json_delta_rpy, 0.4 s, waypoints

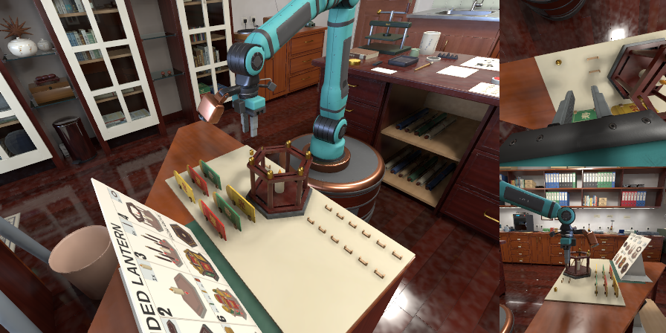R 647 -29 157, 0 0 -100, 17 99 0, 32. Base. Camera 1198 474 546, -59 -55 -58, -65 76 -5

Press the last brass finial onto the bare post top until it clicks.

{"arm": {"position": {"x": -61.3, "y": -54.5, "z": -91.4}}}
